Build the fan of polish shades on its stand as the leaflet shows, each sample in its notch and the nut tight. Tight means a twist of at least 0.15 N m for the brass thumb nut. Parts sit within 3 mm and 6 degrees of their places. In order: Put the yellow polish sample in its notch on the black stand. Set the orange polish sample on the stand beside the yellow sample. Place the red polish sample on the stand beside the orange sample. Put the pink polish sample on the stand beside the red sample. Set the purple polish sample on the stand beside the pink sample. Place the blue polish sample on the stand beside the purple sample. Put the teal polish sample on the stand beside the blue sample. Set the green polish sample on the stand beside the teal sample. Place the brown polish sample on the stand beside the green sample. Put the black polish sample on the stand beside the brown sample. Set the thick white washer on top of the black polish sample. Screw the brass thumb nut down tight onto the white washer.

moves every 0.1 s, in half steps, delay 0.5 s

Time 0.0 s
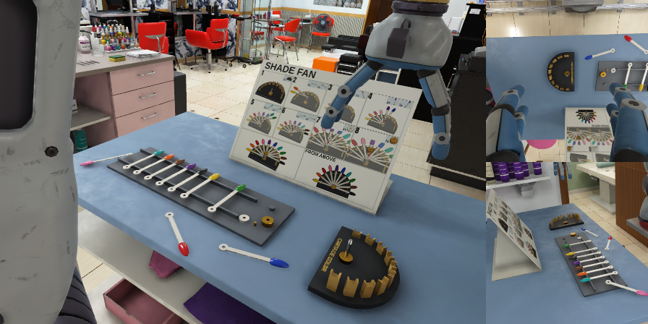C528 R557535354500600500415500553126t518426647i518574647m482574647r482426647e482454298

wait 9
R498500501
R491506505t500504500i500496500m500496500r500504500
R482514513t500507500i500493500m500493500r500507500
R468522521t500510500i500490500m500490500r500510500
R457530530t500510500i500490500m500490500r500510500
R444540539t500509500i500490500m500490500r500510500
R432550546t500507500i500489500m500489500r500511500
R420556554t500505500i500489500m500489500r500511500
R414560559500502500500t500505500i500489500m500489500r500511500
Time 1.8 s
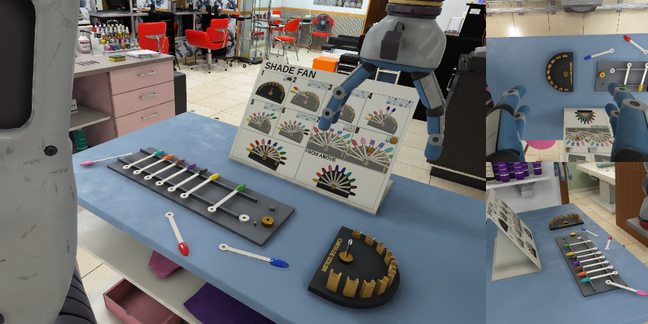C528 R554537355500600500415500553120t518432647i518568647m482568647r482432647e480454298

R411562561t500506499i500489498m500489498r500511498
R411564561t500507500i500489494m500489494r500511494
R411564561t500508499i500489489m500489489r500511489
R411564561t500509497i500490486m500490486r500510486
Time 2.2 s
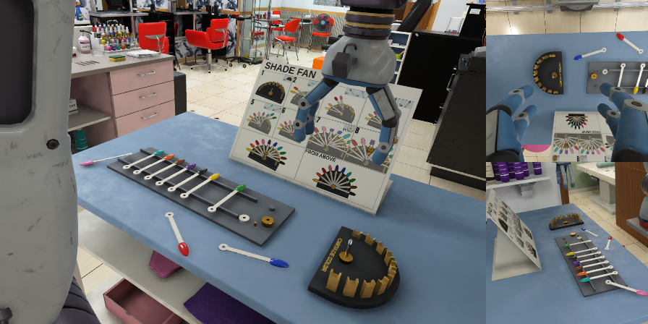C528 R542546364500600500415500553096t518443647i518555647m482555647r482445647e478454300

R409564563t500509494i500490489m500490489r500510489
R409564563501502502500t500509491i500490494m500490494r500510494
R411562561t500509488i500490498m500490498r500510498
R412562560t500510490i500490500m500490500r500510500
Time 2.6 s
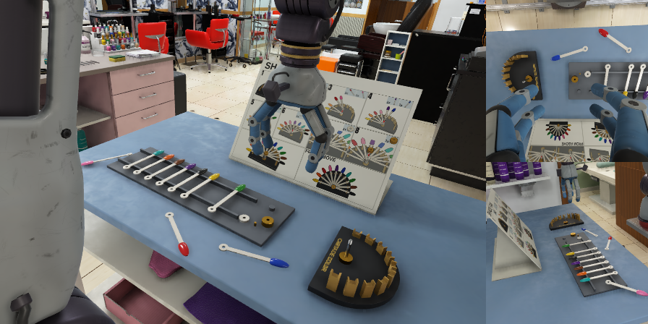C528 R523559377501600499416501554074t518450647i518541643m482541643r482459643e476455306

R420558557t500509494i500489500m500489500r500511500
R430552550t500507498i500495500m500495500r500505500
R442544540t500506499i500494499m500494499r500506499
R455538530t500505500r500504500
